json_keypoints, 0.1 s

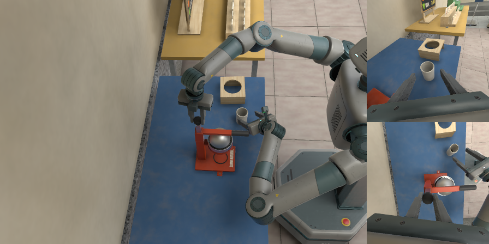R 696 64 334, 1 0 -100, -97 25 -1, 34. L 471 -102 109, 36 -70 -62, -88 -47 0, 82. Base. Camera 579 901 1581, 12 -55 -83, -99 -6 -10
{"right": {"points": [695.3, 63.8, 453.8, 722.2, 57.0, 333.9, 669.6, 70.7, 333.6]}, "left": {"points": [427.4, -18.6, 182.8, 425.9, -126.0, 108.9, 516.3, -78.5, 108.5]}, "base": [0.0, 0.0, 0.000]}

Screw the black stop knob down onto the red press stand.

{"right": {"points": [694.0, 64.6, 453.9, 723.5, 49.2, 334.0, 665.5, 79.5, 333.7]}, "left": {"points": [427.5, -18.5, 182.8, 426.0, -125.8, 108.7, 516.3, -78.3, 108.3]}, "base": [0.1, 0.1, 0.000]}
